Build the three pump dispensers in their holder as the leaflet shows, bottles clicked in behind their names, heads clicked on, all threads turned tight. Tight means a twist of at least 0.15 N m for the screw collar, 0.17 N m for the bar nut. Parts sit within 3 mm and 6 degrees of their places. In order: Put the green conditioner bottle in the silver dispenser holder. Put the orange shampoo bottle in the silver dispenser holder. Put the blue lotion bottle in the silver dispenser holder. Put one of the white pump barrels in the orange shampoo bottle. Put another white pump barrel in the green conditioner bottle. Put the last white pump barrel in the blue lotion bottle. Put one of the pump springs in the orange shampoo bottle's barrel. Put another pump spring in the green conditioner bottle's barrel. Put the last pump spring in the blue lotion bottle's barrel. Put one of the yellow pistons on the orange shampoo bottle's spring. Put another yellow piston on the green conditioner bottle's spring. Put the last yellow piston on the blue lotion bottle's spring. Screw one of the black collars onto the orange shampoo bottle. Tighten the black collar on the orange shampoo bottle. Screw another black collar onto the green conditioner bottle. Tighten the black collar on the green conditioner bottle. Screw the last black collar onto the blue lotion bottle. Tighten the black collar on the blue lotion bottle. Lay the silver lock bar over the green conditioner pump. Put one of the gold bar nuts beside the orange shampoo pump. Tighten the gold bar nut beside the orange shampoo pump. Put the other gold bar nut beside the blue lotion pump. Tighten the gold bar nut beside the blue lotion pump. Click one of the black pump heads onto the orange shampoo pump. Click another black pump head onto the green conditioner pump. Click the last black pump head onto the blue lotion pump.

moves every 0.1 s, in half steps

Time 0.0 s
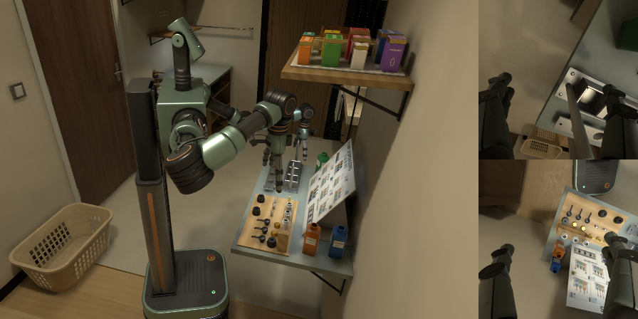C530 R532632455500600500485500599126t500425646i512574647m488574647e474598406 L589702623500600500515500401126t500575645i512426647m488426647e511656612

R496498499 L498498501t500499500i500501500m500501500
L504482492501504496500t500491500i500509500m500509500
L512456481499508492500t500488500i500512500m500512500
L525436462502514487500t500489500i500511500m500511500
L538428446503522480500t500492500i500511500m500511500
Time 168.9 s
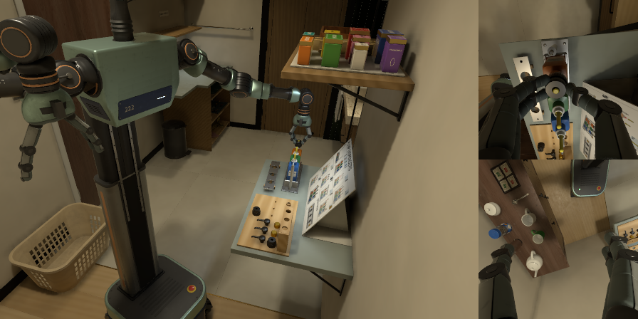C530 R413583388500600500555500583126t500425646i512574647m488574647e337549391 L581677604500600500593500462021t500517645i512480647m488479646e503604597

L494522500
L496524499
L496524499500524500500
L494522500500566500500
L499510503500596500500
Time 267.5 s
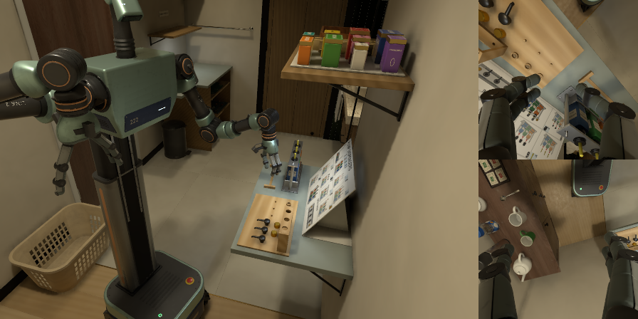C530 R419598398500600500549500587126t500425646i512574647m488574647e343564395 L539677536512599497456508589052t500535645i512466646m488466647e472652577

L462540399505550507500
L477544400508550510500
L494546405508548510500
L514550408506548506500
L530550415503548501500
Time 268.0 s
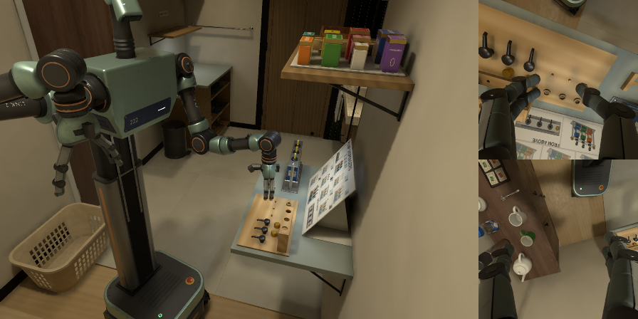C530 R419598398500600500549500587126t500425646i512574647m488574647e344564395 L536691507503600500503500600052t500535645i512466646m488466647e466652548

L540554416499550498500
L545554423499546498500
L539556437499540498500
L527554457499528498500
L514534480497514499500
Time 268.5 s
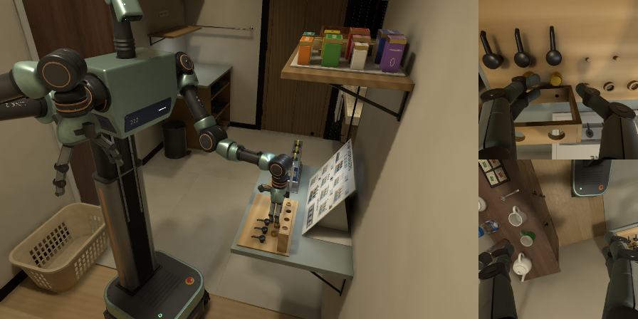C530 R419598398500600500549500587126t500425646i512574647m488574647e344564395 L545706490503600499536499593052t500535645i512466646m488466647e476643535

L505510496
hold
L498498505499500498500
hold
hold
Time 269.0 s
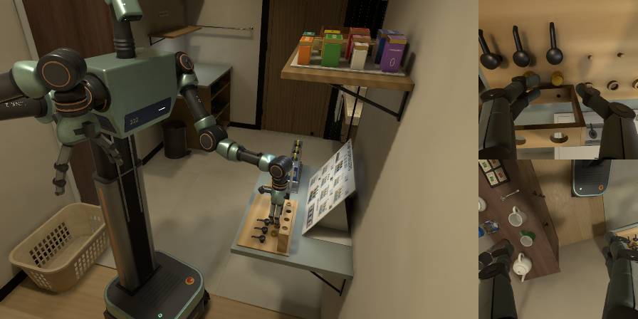C530 R419598398500600500549500587126t500425646i512574647m488574647e344564395 L545706490504600499537500593052t500535645i512466646m488466647e477642535

hold
hold
L501498504
L502498506
hold
hold
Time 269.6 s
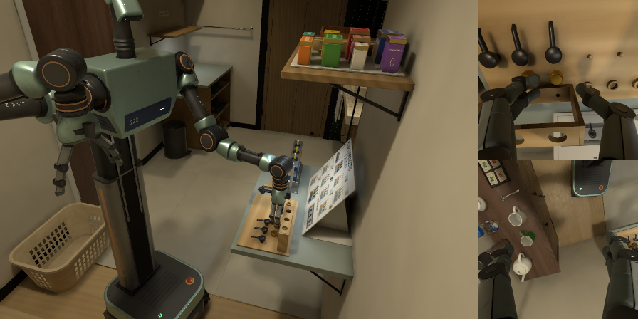C530 R419598398500600500549500587126t500425646i512574647m488574647e344564395 L546706490504600499537500593052t500535645i512466646m488466647e477642535

hold
Lt500492500i500508500m500509500
Lt500499500i500501500m500502500
Lt500494499i500504500m500505499
Lt500495500i500505500m500506499
Lt500495500i500505500m500506500
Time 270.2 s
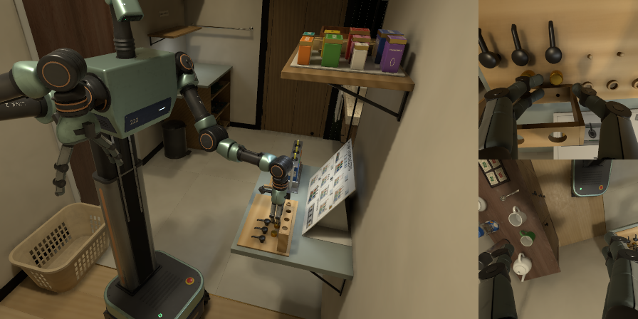C530 R419598398500600500549500587126t500425646i512574647m488574647e344564395 L546706490504600499537500593038t500527645i512472646m488473646e477642535

Lt500496500i500505500
Lt500496500i500505500m500504500
Lt500496499i500503499m500503499
Lt500498500i500502500m500502500
Lt500497499i500503499m500503499
L499508503t500500501i500501501m500500501
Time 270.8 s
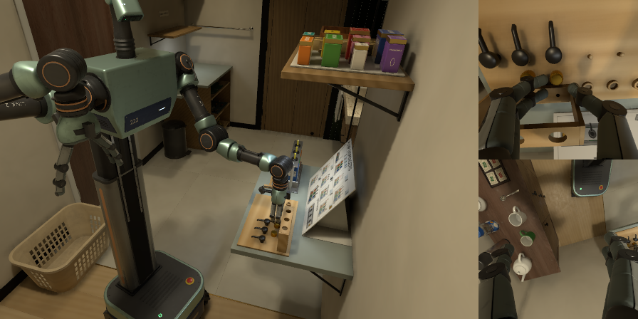C530 R419598398500600500549500587126t500425646i512574647m488574647e344564395 L546706490504600499537500593028t500523645i512478646m488478646e477642535

L499526503t500497499i500503499m500503499
L499538503t500501501i500499501m500499501
L499536503
L499522503i500499501
hold
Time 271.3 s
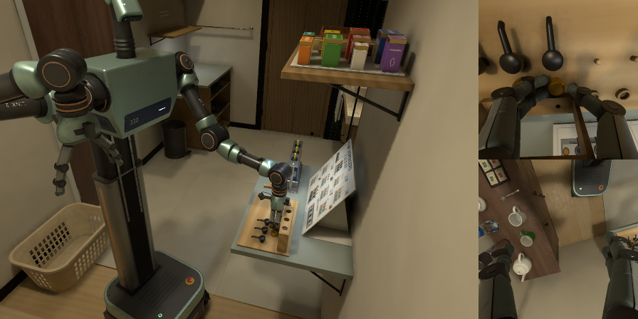C530 R419598398500600500549500587126t500425646i512574647m488574647e344564395 L546714490504600499537500593028t500523646i512478647m488478647e478641535

L501500502
hold
hold
Lt500495500i500506500m500506500
hold
Lt500495500i500506500m500506500
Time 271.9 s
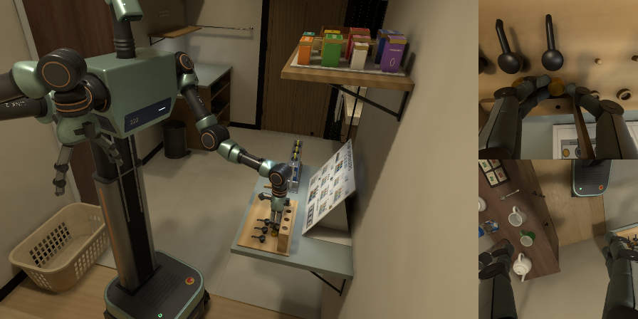C530 R419598398500600500549500587126t500425646i512574647m488574647e344564395 L546714490504600499537500593021t500520646i512482647m488481647e478641535

Lt500495500i500506500m500506500
Lt500499500i500501500m500506500
Lt500496498i500503498m500504498
Lt500490496i500507497m500507497
Lt500485494i500510496m500509496
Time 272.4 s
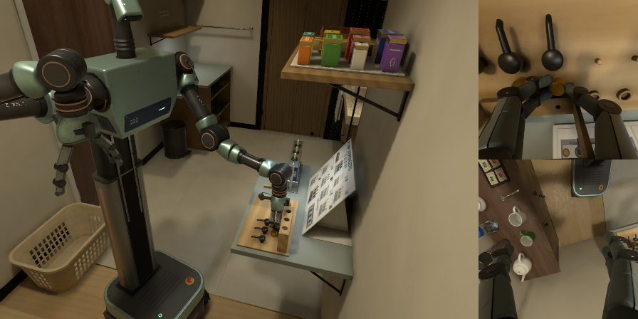C530 R419598398500600500549500587126t500425646i512574647m488574647e344564395 L546714490504600499537500593017t500518646i512484647m488485647e478641535

L499478503t500489496i500508498m500508497
L497446503t500489496i500508497m500509497
L496420512500498500500i500509497
L494410525500494500500t500488495m500510496
L494418549500480500500t500487494i500510496m500511495
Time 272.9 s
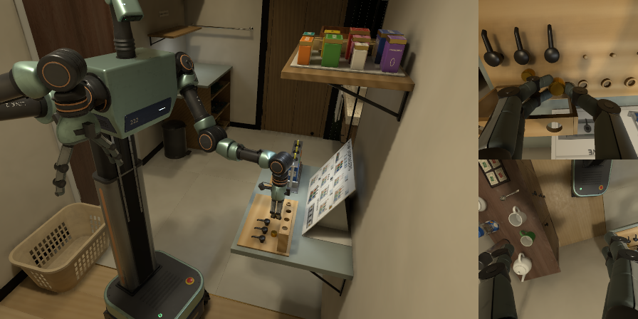C530 R419598398500600500549500587126t500425646i512574647m488574647e344564395 L545702491504600499536500593015t500517645i512485647m488485647e475643536

L490428574499458503500t500485494i500512496m500512495
L490444593499440503500
L489454601499434503500
L488460604499434503500
L488462604497436499500
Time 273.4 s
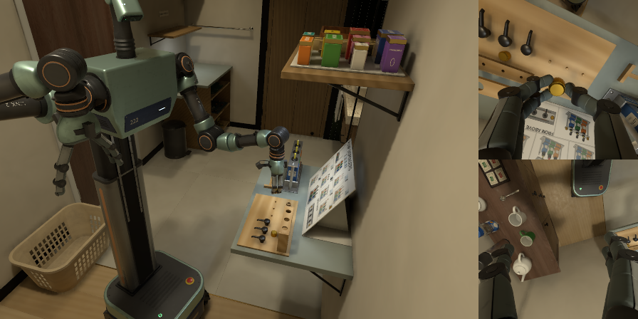C530 R419598398500600500549500587126t500425646i512574647m488574647e344564395 L543686512504600499492501600015t500516645i512485647m488485647e473650552

L491466601496438495500
L493468600495440491500
L495468599495440491500
L499470600496440495500
L508472601497438503500
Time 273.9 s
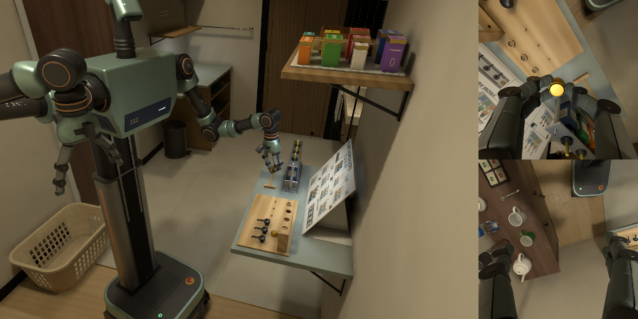C530 R419598398500600500549500587126t500425646i512574647m488574647e344564395 L541678538511599499441507580015t500516645i512485647m488485647e474650582

L516474598500438511500
L522474598501438515500
L528476598500438513500
L535480598500436506500
L540482601501434502500
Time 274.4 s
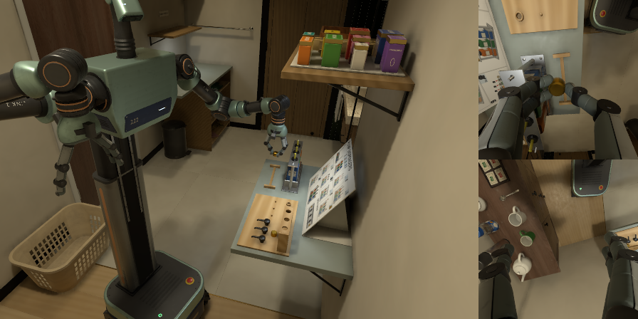C530 R419598398500600500549500587126t500425646i512574647m488574647e344564395 L547671566501600502405501531015t500516645i512485647m488485647e483634607

L547486598502436499500
L554488593502436499500
L561490589501434497500
L564492586501436497500
L566494585501436497500
